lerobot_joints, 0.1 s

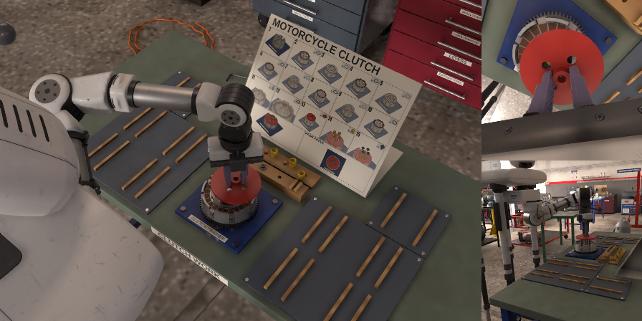R joints -64 105 74 126 69 94 69, 605 -16 114, 1 0 -100, 72 -69 0, 22. Torso joints 574. Base. Camera 34 -474 1026, 51 40 -76, 62 -79 0
{"j1.pos": -63.8, "j2.pos": 104.7, "j3.pos": 73.6, "j4.pos": 126.0, "j5.pos": 68.9, "j6.pos": 94.0, "j7.pos": 68.7, "grip.pos": 20, "t1.pos": 573.8, "forward.pos": 0.0, "left.pos": 0.0, "turn_left.pos": 0.0}

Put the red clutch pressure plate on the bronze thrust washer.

{"j1.pos": -66.2, "j2.pos": 103.9, "j3.pos": 73.0, "j4.pos": 127.0, "j5.pos": 68.8, "j6.pos": 94.5, "j7.pos": 70.5, "grip.pos": 0, "t1.pos": 573.9, "forward.pos": 0.0, "left.pos": -0.1, "turn_left.pos": 0.0}
